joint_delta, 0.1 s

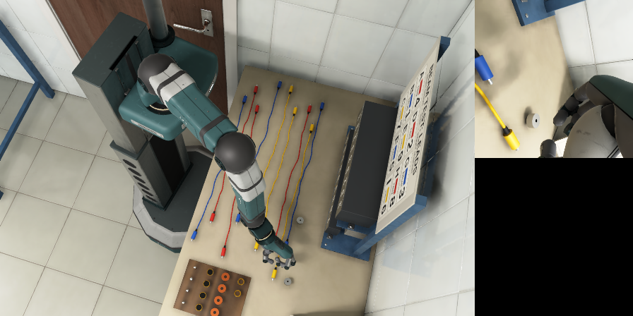R joints 23 73 100 -40 -46, 573 -235 894, 11 -52 -85, 98 21 0, 12, tips 17 28 106, 17 67 108, 7 43 75. Torso joints 877. Base. Camera 575 -499 2420, -18 33 -93, 88 47 -1

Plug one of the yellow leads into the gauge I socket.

R515535452511501501t500500500i500500500 B500500500
